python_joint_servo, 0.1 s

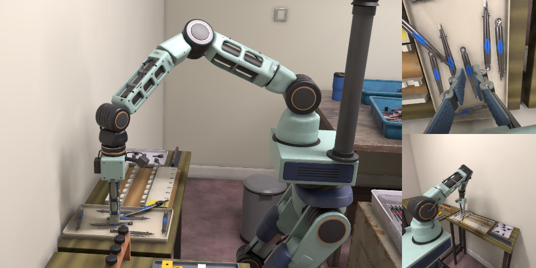R joints 2 61 44 82 -47 55 46, 556 248 839, 1 1 -100, -14 99 1, 17. Torso joints 367. Base. Camera 300 1355 1471, 2 -94 -33, -100 -3 4
arm.servo_j([0.031, 1.064, 0.767, 1.438, -0.822, 0.967, 0.810])
arm.gripper.move(0.017)
torso.move(0.367)
base.move(0.000, 0.000, 0.000)

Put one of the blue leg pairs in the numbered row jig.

arm.servo_j([0.028, 1.072, 0.760, 1.438, -0.825, 0.957, 0.812])
